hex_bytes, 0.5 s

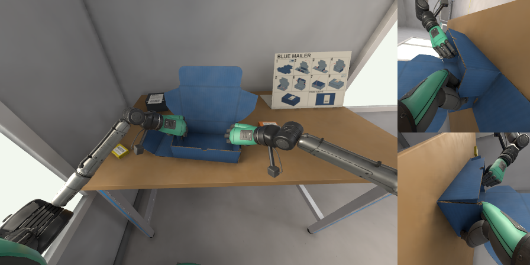R 145 389 402, 10 73 68, -98 -3 18, 8, tips 8 37 121, 21 60 123, 4 60 123, -13 60 121, -27 61 109. L -83 377 434, 11 79 61, -99 3 14, 0, tips 11 -40 124, 17 -54 126, 6 -45 63, -10 -43 56, -22 -42 50. Base. Camera 419, -2 65 76, 100 3 0

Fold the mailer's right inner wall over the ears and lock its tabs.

7598037427F4AA97ECFF58118837A47FE7A07D780A7C47E97FC7F37FD8097DF7F4800800800800800800FFF800800800800800800800800800800800800800800800800800800
